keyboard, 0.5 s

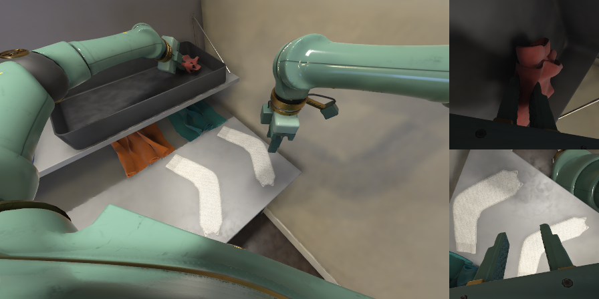R 129 347 276, 1 100 0, -9 1 -100, 41. L -179 349 687, 26 69 68, 24 -73 64, 13. Base. Head 17 54. Camera 652, 0 81 58, 100 0 0

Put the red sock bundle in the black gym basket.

L> a3 f5 s10 k1 x6
